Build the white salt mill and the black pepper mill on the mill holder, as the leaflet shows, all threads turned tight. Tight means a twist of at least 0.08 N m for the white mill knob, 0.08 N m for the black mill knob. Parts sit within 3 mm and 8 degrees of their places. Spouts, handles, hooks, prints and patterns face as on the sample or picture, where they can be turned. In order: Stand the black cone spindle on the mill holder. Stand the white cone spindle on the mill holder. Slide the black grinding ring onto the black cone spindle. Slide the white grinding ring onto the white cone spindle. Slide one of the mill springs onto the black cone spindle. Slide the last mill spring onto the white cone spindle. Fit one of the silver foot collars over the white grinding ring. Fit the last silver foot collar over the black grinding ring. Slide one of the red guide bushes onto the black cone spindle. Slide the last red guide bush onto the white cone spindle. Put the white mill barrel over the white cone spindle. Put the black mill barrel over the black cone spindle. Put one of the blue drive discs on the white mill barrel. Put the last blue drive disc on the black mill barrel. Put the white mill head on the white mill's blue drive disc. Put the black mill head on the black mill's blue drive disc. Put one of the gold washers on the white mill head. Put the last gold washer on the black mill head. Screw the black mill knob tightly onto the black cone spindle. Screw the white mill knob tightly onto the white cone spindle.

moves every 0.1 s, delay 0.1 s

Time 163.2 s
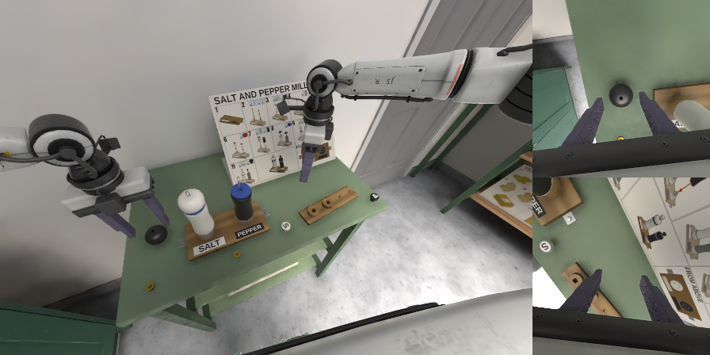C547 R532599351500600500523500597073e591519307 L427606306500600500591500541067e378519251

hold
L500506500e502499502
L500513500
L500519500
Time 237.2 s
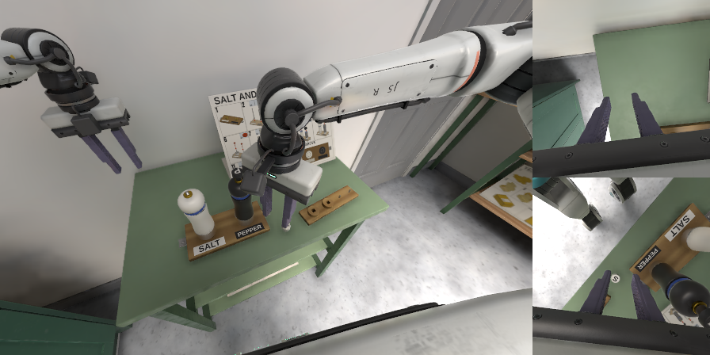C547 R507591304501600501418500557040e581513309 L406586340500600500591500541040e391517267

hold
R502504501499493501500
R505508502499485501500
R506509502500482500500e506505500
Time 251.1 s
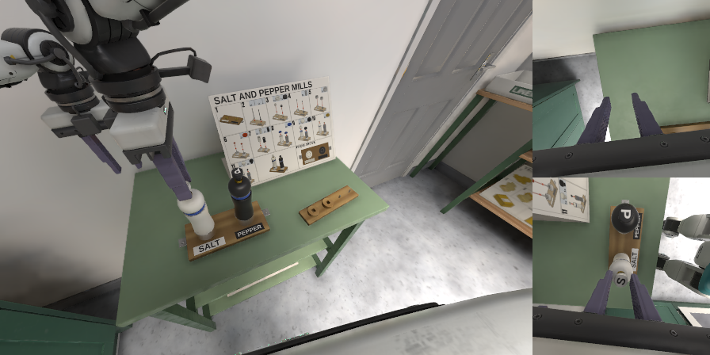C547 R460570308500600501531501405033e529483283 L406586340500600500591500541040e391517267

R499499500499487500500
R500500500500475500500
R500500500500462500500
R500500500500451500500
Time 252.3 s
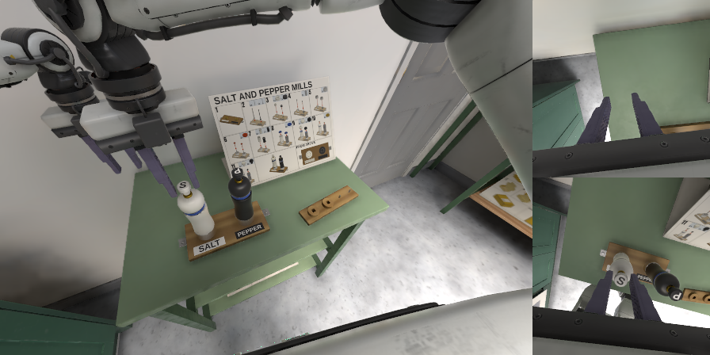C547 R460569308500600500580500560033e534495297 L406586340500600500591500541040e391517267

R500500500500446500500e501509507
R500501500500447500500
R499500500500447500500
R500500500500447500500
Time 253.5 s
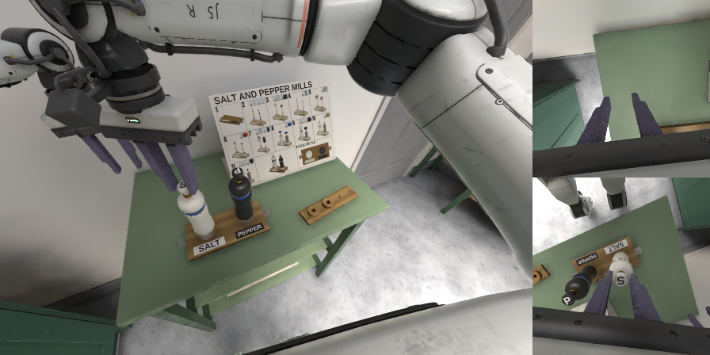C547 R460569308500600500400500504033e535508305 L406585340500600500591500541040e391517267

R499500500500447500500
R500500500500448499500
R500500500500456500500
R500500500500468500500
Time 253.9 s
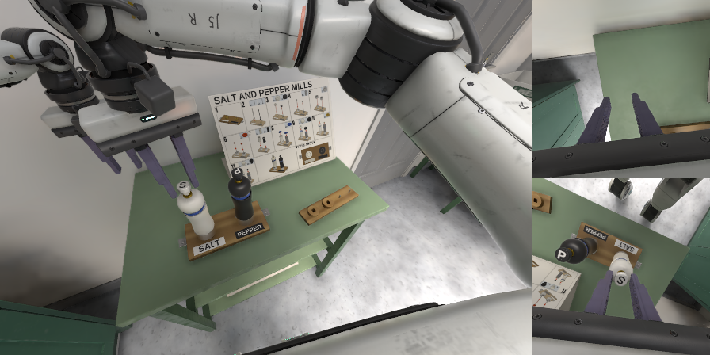C547 R460569308500600500427500432033e534512306 L406585340500600500591500541040e391517267

R500500500500483500500
hold
hold
R500500500500500500485
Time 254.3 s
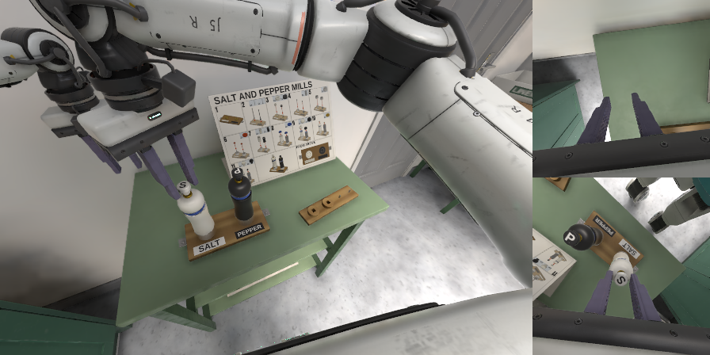C547 R460569308500600500443500418033e534514307 L406586340500600500591500541040e391517267

hold
hold
hold
hold
hold
hold
R500500500500500500494
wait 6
R500500500500513500500
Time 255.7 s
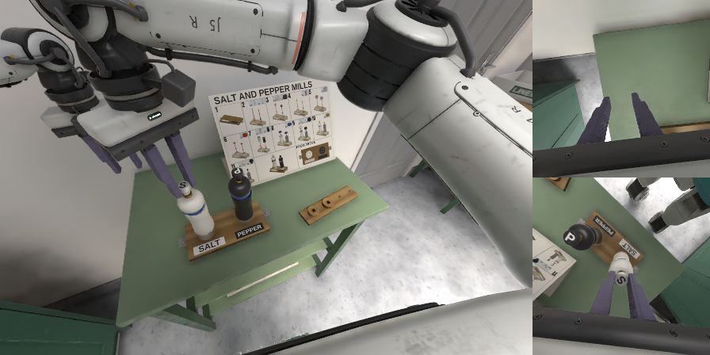C547 R460569308500600500443500418024e534514307 L406586340500600500591500541040e391517267

R500500500500527500500e501493498
R500500500500539500500
R500500500500548500500
R500500500500552500500
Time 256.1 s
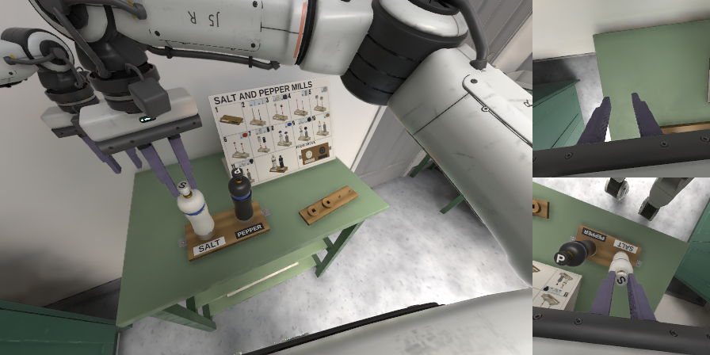C547 R460569308500600500412500452024e534511306 L406586340500600500591500541040e391517267

R500500500500553500500
R500500500500553500500
R500500500500553500500
R500500500500553500500e501489495
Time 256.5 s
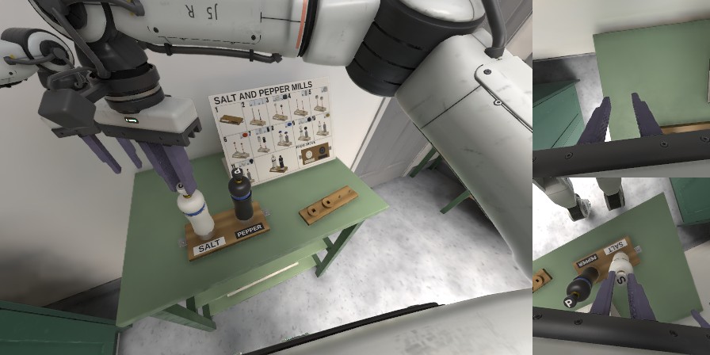C547 R460569308500600500405500530024e535508305 L406586340500600500591500541040e391517267

R500500500500553500500
R500500500500553500500
R500500500500553500500
R500500499500553500500
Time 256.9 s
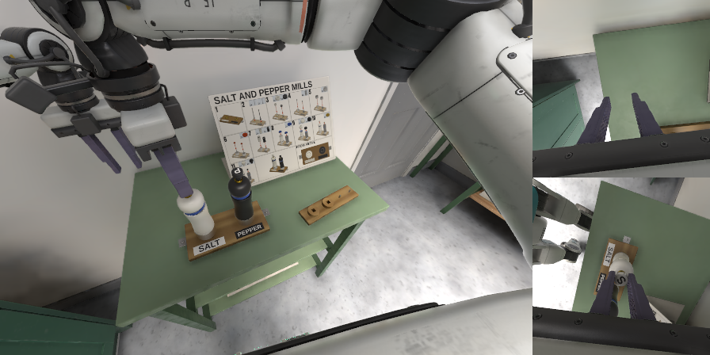C547 R460569308500600500456500590024e535504303 L406585340500600500591500541040e391517267

R500500499500553500500e501487493
R500500500500553500500
R500500500500554500500
R500500500500554500500
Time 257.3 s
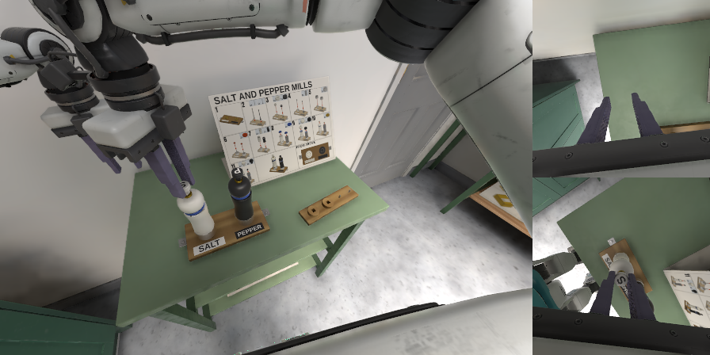C547 R460569308500600500535500594024e534499300 L406585340500600500591500541040e391517267

R500500500500553500500
R500500500500553500500
R500500500500553500500
R500500500500553500500e497486488
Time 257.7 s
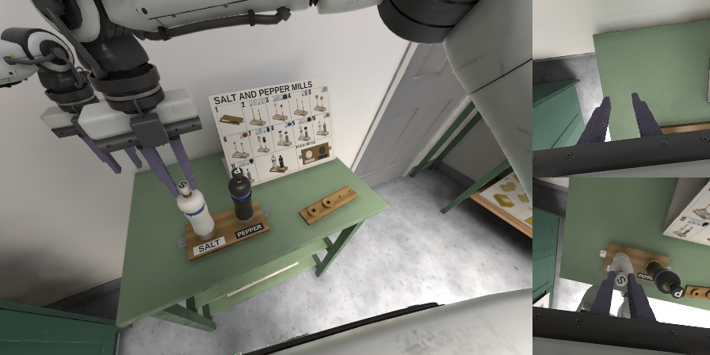C547 R460569308500600500588500547024e534495297 L406585340500600500591500541040e391517267

R500500500500553500500
R500500500500553500500
R500500500501553500500
R500500500501553500500
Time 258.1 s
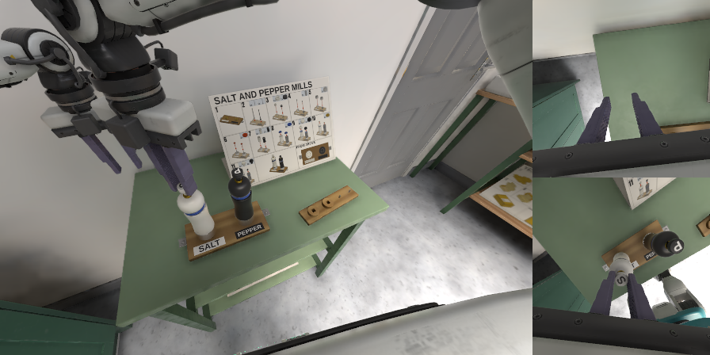C547 R460569308500600500591500459024e532489292 L406586340500600500591500541040e391518267

R500500500500551500500
R500500500500543500500
R500500500500532500500
R500500500500517500500
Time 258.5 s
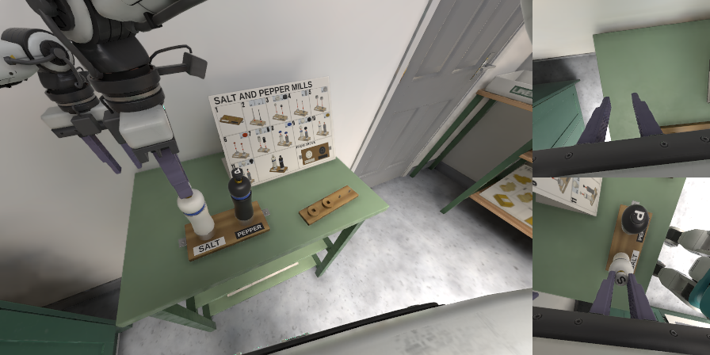C547 R460569308500600500543500410024e530485287 L406586340500600500591500541040e391517267

R500500500500505500500
R500500500500501500500
hold
R500500500500500500510
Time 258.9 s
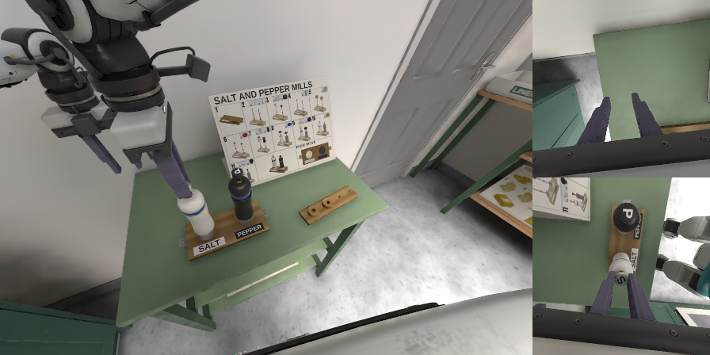C547 R460569308500600500534500406024e529484286 L406586340500600500591500541040e391517267

R500500500500500500509
hold
hold
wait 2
R500500500500497500500
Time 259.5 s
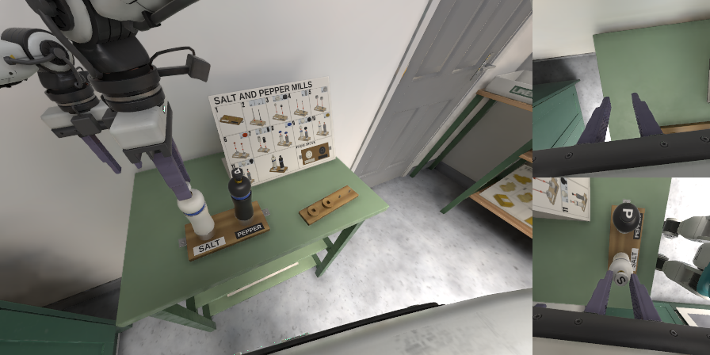C547 R460569308500600500533500406033e529484286 L406586340500600500591500541040e391517267

R500500500500487500500
R500500500500475500500
R500500501500462500500
R500500501500451500500e505508511
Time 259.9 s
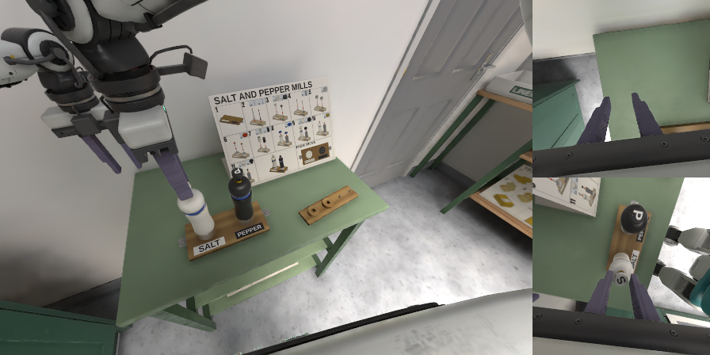C547 R460569308500600500552500414033e530485287 L406586340500600500591500541040e391518267

R500500500500447500500
R500500499500447500500
R500500500500447500500
R500500500500446500500
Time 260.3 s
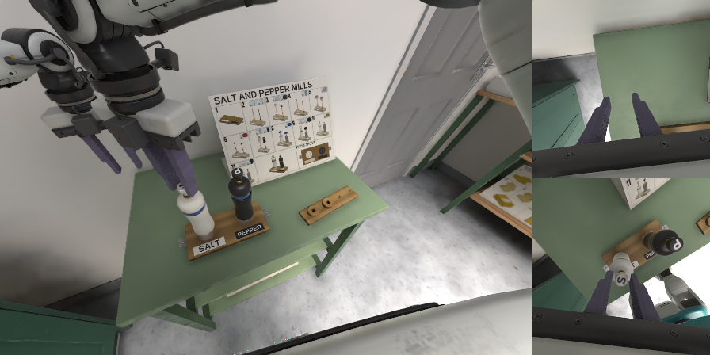C547 R460569308500600500597500475033e532490293 L406586340500600500591500541040e391518267

R500500500500447500500
R500500500500447500500
R500501500500447500500
R500501500500447500500e502510507
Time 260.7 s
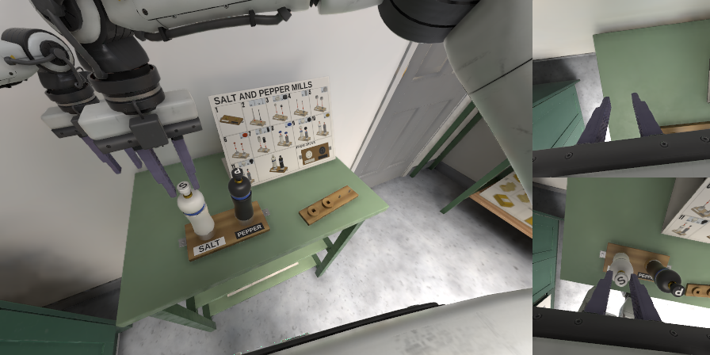C547 R460569308500600500584500554033e534495298 L406586340500600500591500541040e391518267

R500500500500446500500
R500499500500446500500
R500500500499447500500
R500500500500447500500
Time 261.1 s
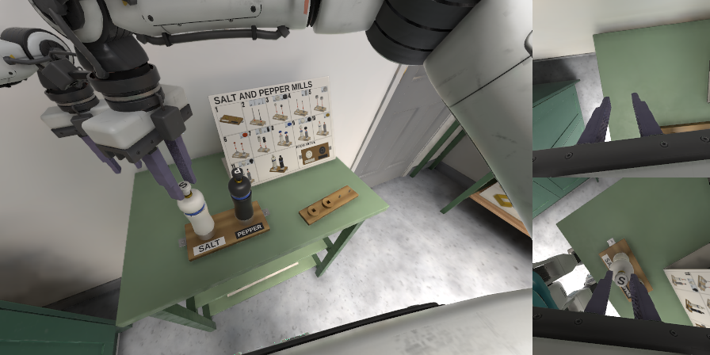C547 R460569308500600500518500598033e535500301 L406585340500600500591500541040e391517267

R500500500500447500500
R500501500500446500500e499508504
R500501500500446500500
R500500500500447500500
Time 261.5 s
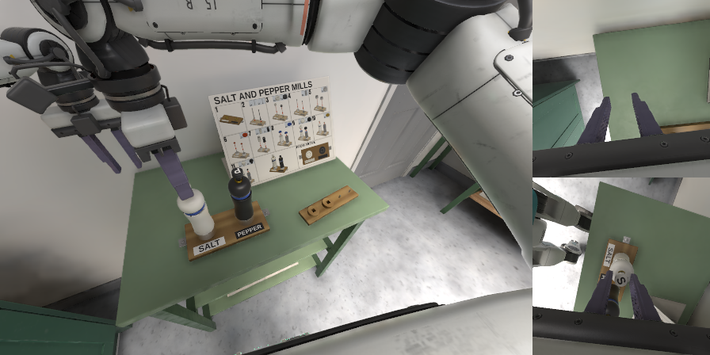C547 R460569308500600500440500580033e535505304 L406585340500600500591500541040e391517267

R500500500500447500500
R500500500500447500500
R500500500500446499500
R500500500500446499500
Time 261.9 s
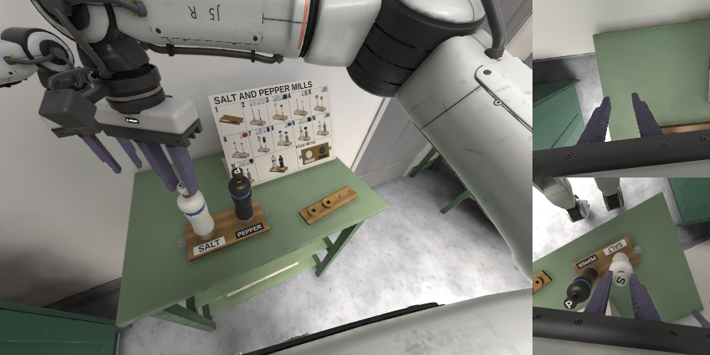C547 R460569308500600500401500512033e535509306 L406585340500600500591500541040e391517267

R500500500500447500500e499505502
R500500500500448500500
R500500500500457500500
R500501500500468500500
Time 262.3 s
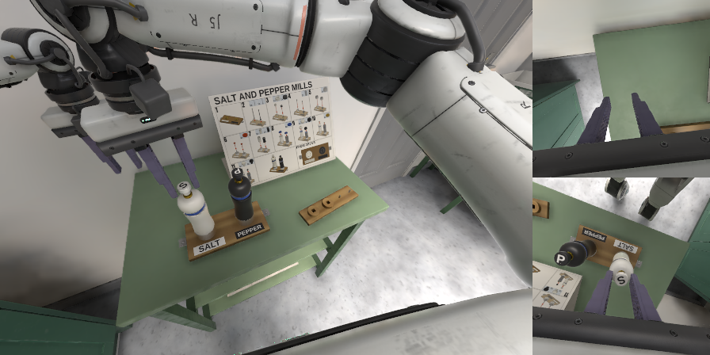C547 R460569308500600500423500436033e534512307 L406586340500600500591500541040e391518267

R500500500500482500500
hold
hold
R499500500500501500485
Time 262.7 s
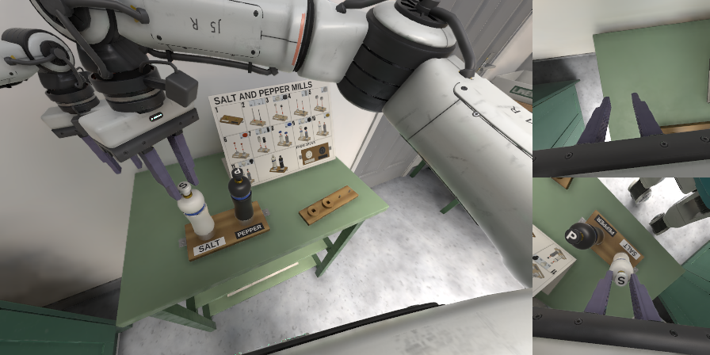C547 R460570308500600500446500416033e534514307 L406586340500600500591500541040e391518267

hold
R500500500500500500500
hold
hold
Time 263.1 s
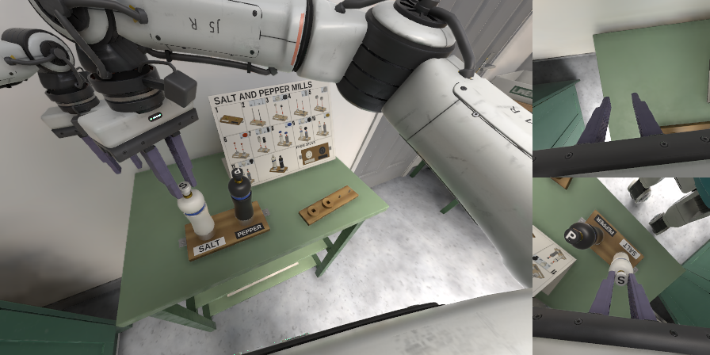C547 R460570308500600500446500416024e534514307 L406586340500600500591500541040e391518267

hold
R500500500500500500494
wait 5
R500500500500513500500
R500500500500527500500
R500500500500539500500
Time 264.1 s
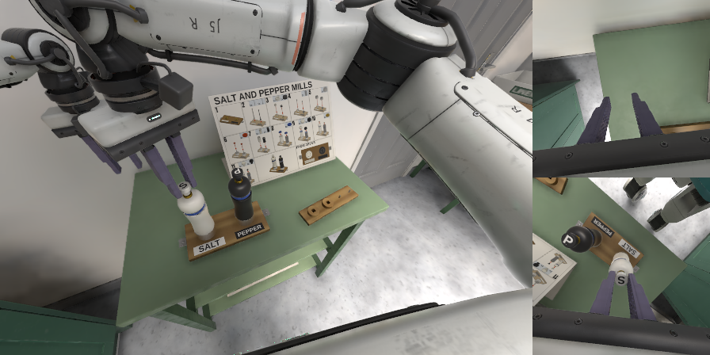C547 R460570308500600500440500420024e534513307 L406586340500600500591500541040e391518267

R500500500500548500500
R500500500500552500500e501491497
R500500500500554500500
R500500500500554500500
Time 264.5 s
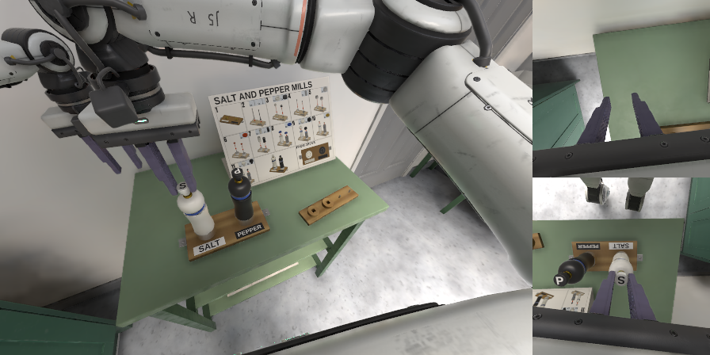C547 R460569308500600500401500487024e534511306 L406586340500600500591500541040e391518267

R500500500500553500500
R500500500500553500500
R500500499500554500500e501489495
R500500500500554500500
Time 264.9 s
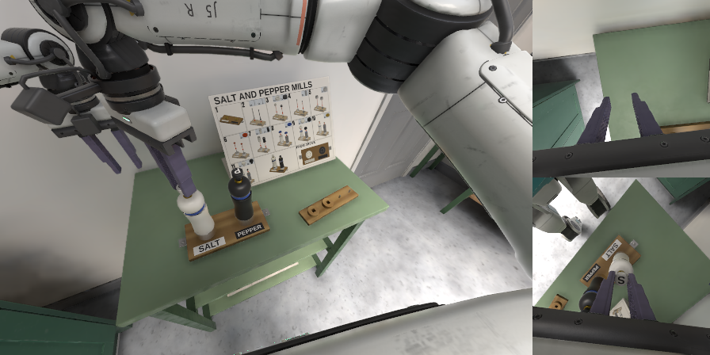C547 R460569308500600500423500564024e535507305 L406586340500600500591500541040e391517267

R500500500500553500500
R500500500500553500500
R500500500500554500500
R500500500500554500500e500487493
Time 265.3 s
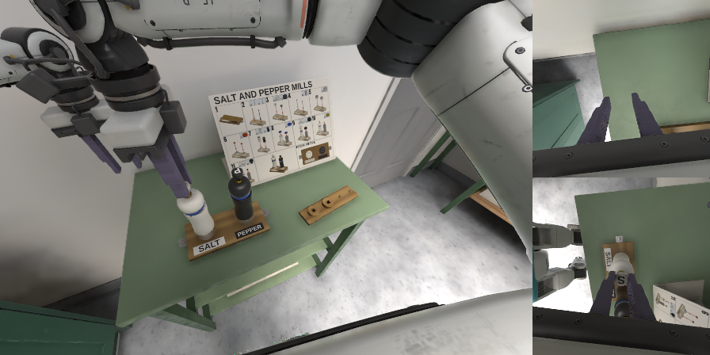C547 R460569308500600500494500600024e535503302 L406585340500600500591500541040e391517267

R500500500500553500500
R500500499500553500500
R500500500500553500500
R500500500500553500500
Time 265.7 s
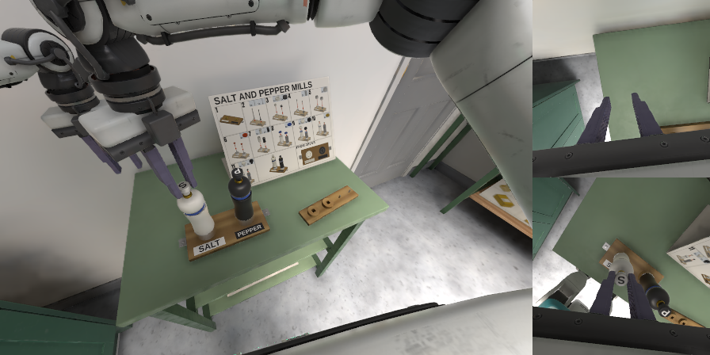C547 R460570308500600500569500573024e534498299 L406586340500600500591500541040e391518267

R500500500500554500500
R500500500500554500500e497486488
R500500500500553500500
R500500500501553500500
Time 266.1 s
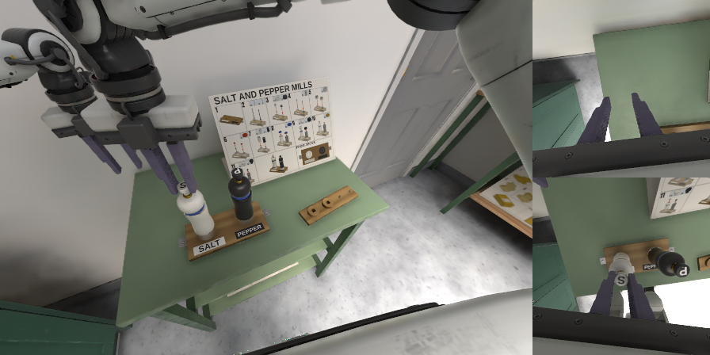C547 R460570308500600500600500499024e533492295 L406586340500600500591500541040e391518267

R500500500500554500500
R500500500500554500500
R500500500500551500500
R500500500500543500500
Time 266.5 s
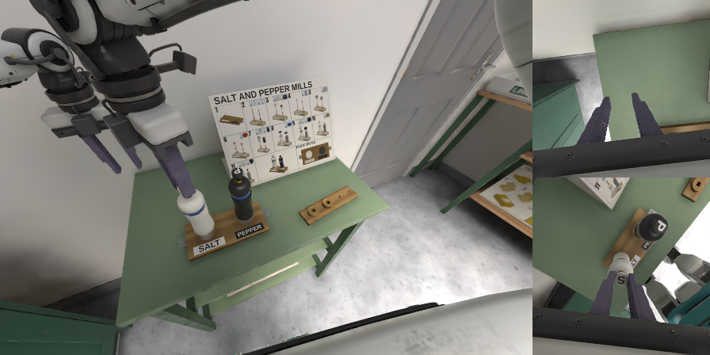C547 R460570308500600500568500427024e531487290 L406586340500600500591500541040e391518267

R500500500500532500500
R500500500500517500500
R500500500500506500500
hold
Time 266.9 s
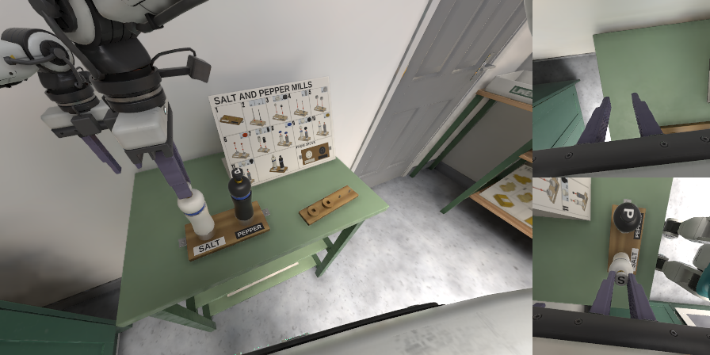C547 R460570308500600500534500406024e530485286 L406586340500600500591500541040e391518267

hold
R500500500500499500510
R500500500500499500508
R500500500500500500500
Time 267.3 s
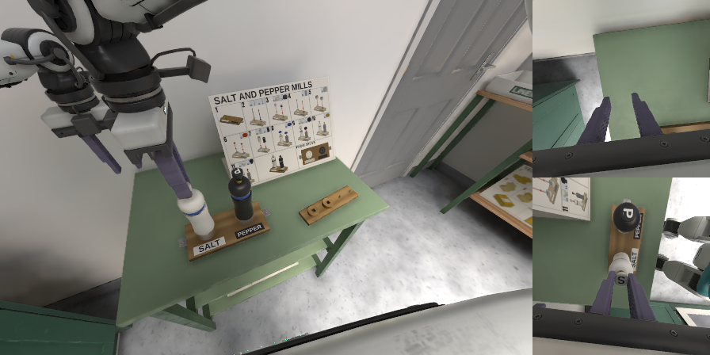C547 R460570308500600500534500406024e530485286 L406586340500600500591500541040e391518267

hold
hold
hold
R500500500500498500500
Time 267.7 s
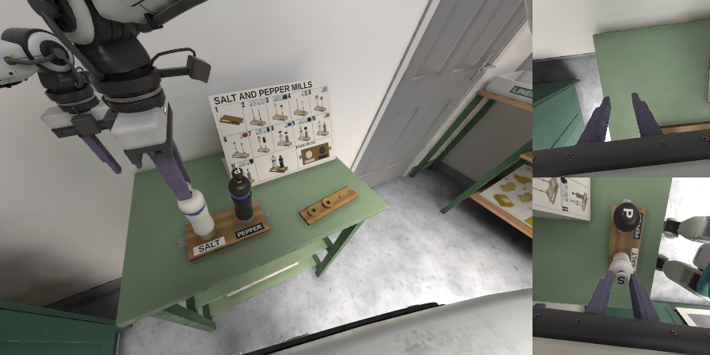C547 R460570308500600500534500406032e530485286 L406586340500600500591500541040e391518267

R500500500500487500500
R500500500500475500500
R500500501500462500500
R500500500500451500500
